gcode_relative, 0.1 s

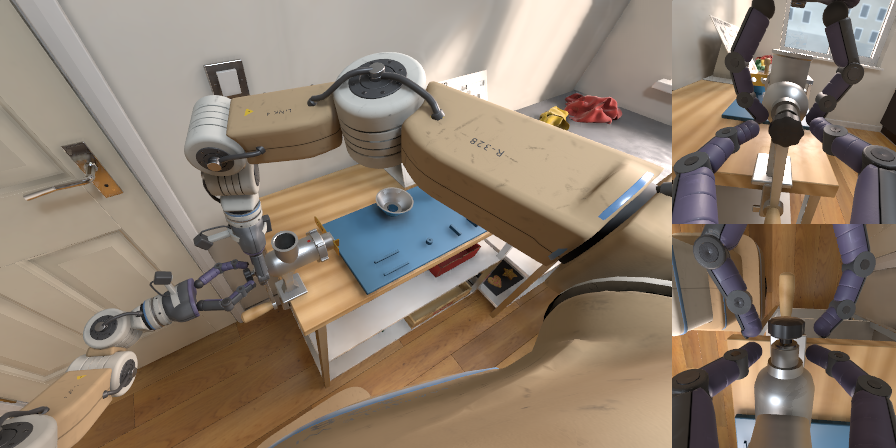R 427 -42 138, -6 8 -100, 100 -2 -6, 38, tips 0 -28 146, 0 27 146. L 431 -12 131, -1 -100 -1, -98 1 20, 44, tips 0 31 146, 0 -30 146. Base. Head -29 49. Camera 89 -37 623, 57 -32 -75, -49 -87 0

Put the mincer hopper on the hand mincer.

T1 G91 G1 X0.1 Y-4.1 Z14.0 A0.9 B-0.5 C0.5 S46.0
T1 M100 (thumb) 0.0 4.3 0.0
T1 M100 (index) 0.0 -4.4 0.0
T2 G91 G1 X0.8 Y14.3 Z0.2 A-0.5 B1.2 C0.2 S47.2
T2 M100 (thumb) 0.0 4.0 0.0
T2 M100 (index) 0.0 -3.9 0.2
